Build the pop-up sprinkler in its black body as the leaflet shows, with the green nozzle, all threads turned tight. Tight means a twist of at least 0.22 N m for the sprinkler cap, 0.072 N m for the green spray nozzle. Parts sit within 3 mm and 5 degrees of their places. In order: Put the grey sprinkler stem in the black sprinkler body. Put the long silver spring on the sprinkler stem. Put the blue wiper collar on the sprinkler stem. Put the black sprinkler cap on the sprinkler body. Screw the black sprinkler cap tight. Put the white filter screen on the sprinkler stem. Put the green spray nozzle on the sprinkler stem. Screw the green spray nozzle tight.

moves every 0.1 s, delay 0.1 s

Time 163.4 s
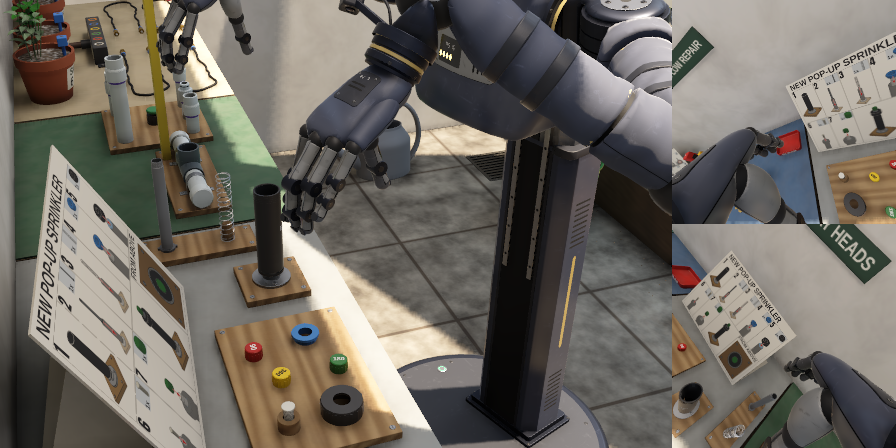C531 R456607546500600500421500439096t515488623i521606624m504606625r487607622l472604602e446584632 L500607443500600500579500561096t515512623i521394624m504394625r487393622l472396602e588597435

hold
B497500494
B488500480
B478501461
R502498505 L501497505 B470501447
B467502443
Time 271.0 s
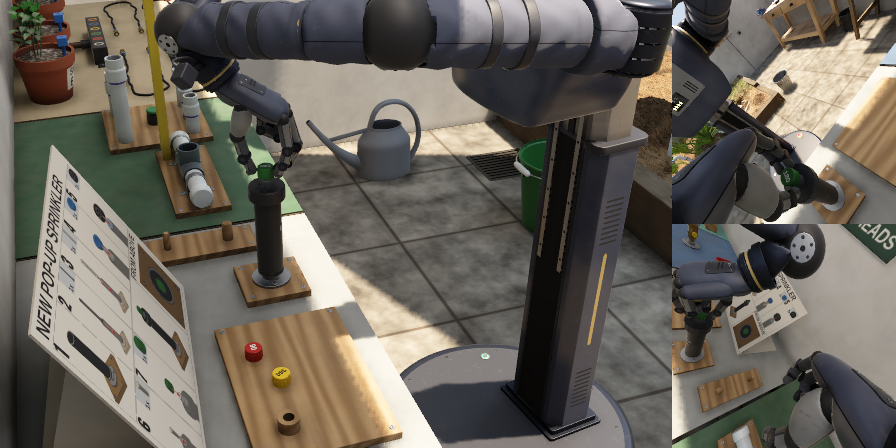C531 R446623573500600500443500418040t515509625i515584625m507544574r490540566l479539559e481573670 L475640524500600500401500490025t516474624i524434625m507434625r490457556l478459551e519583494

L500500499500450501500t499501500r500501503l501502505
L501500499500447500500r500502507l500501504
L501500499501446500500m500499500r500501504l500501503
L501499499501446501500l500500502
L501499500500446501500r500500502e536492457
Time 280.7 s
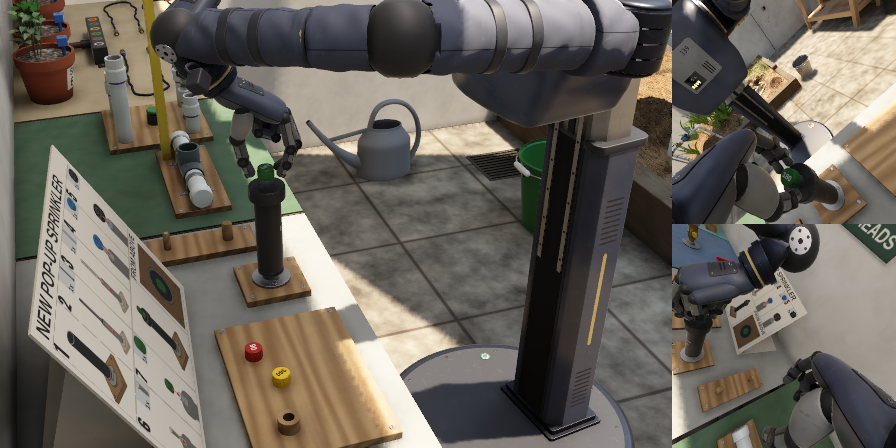C531 R446623573500600500443500418040t515509625i515584625m507544574r490540566l479539559e481573670 L474641524500600499407500464030t516476625i524431626m505432625r490459560l478460554e522584487

L500499499500446500500r500500502l500500502e527499457
L500499500501446501500l500500502
L501500500501446501500r500500502e536491457
L501500500500446501500t500499500r500500502l501500502
L501499500500446500500r500500502e536482469
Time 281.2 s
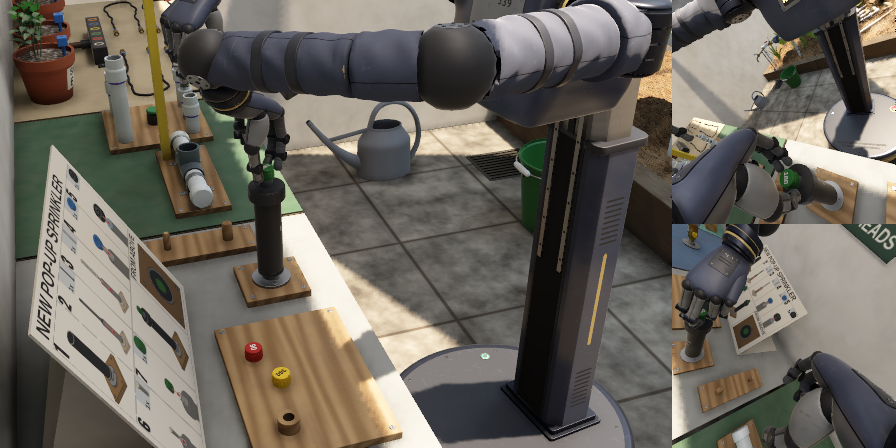C531 R446623572501600500443500418040t515509625i515584625m507544574r490540566l479539559e481573670 L474641523500600499479499402030t515476625i523431626m506432625r490459563l478461558e537581466

L501499501501448501500r500500502l500500502
L501500501501450501500e527465488
L500499501500455501500r500501501
L500499501500461500500l501500500
L500500502500465500500e500439533
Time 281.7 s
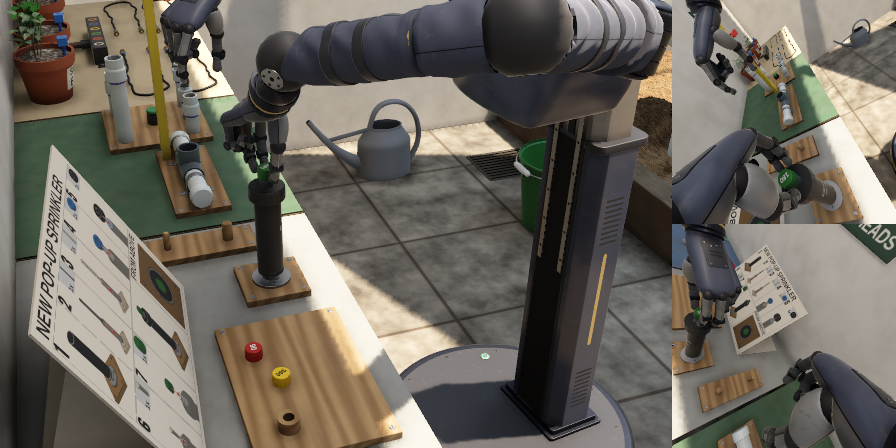C531 R446622572500600500443500418040t515509625i515584625m507544574r490540566l479539559e481573670 L474641524500600499564499423029t515475625i523431626m506432625r490460566l478461560e549562462

L500500501500472500500
L500499500500480501500
L500500500500486500500
L500499499500488500500e496477530
L500500499500488500500e498487518
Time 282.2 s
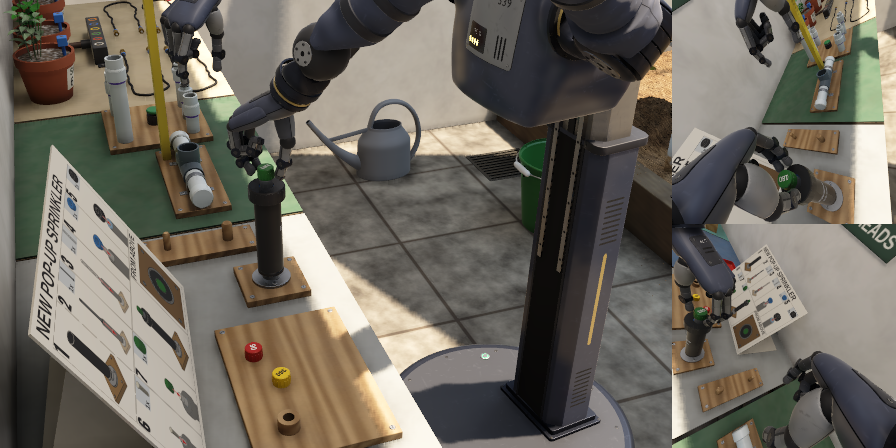C531 R446623573500600500443500418040t515509625i515584625m507544574r490540566l479539559e481573670 L475641524500600500589500454029t515475625i523431626m506432625r490460566l479461560e547539482

L501500499500488500500e499493511
L501500500500488500500
L499499501500487500500
L499500500501487500500e500512484
L500500500501477500500
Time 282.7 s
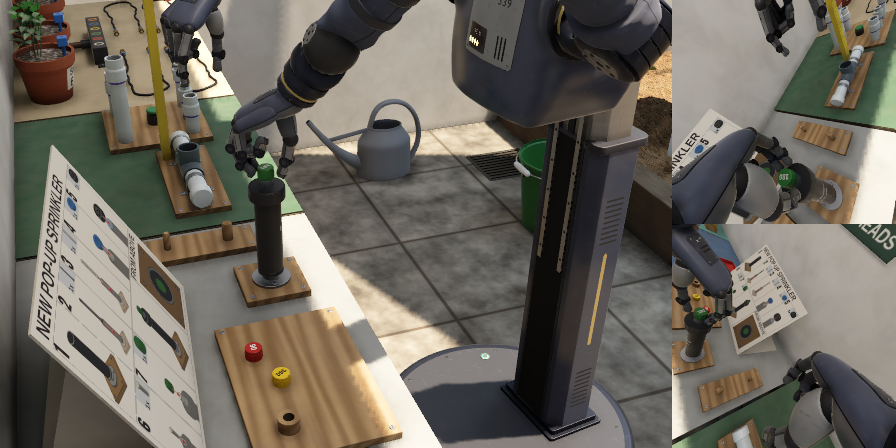C531 R446623572500600500443500418040t515509625i515584625m507544574r490540566l479539559e481573670 L475641524500600500597500475029t515475625i523431626m506432625r490460566l479461560e547540482

L500500499500462500500
L500500500499452500500e482518501
L499499502499448500500e475527502
L499500501500446500500e470537503
L500501500500446500500e467544506
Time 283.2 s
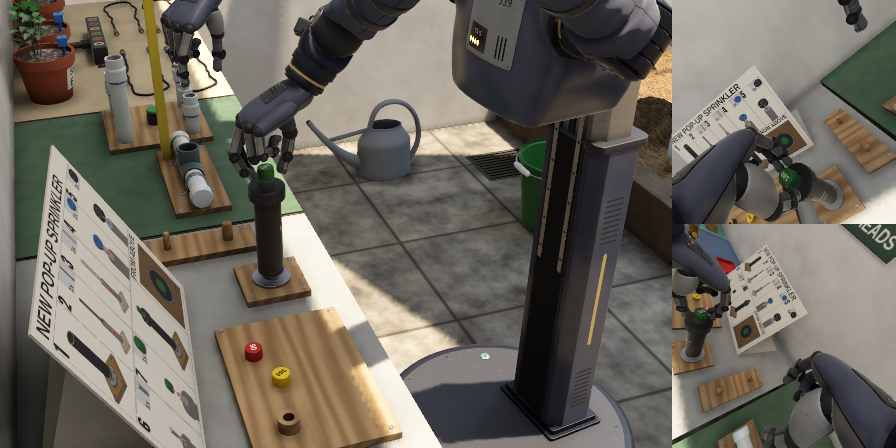C531 R446623573500600500443500418040t515509625i515584625m507544574r490540566l479539559e481573670 L474640524500600500587500549029t515475625i523431626m506432625r490460566l479461560e537552481

L501501500500446500500e468537516
L501501500500446499500
L501501501500446499500
L501501502500446499500e480515529
L501500501500446500500e483520522
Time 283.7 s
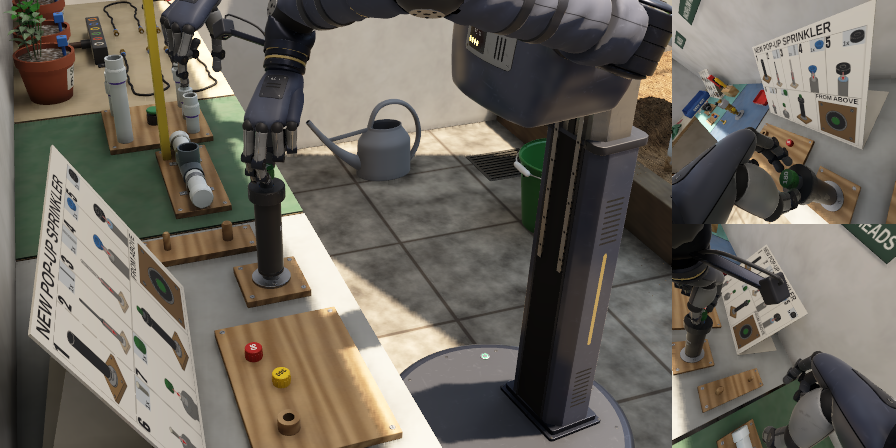C531 R446623573500600500443500418040t515509625i515584625m507544574r490540566l479539559e481573670 L474641524500600500506500600029t515475625i523431626m506432625r490460566l479461560e524565493

L500500501500446500500e485536511
L501501500500453499500e489524511
L501502499500466499500e496485524
L500499500500476500500e501461534
L500497501500486501500e502472525
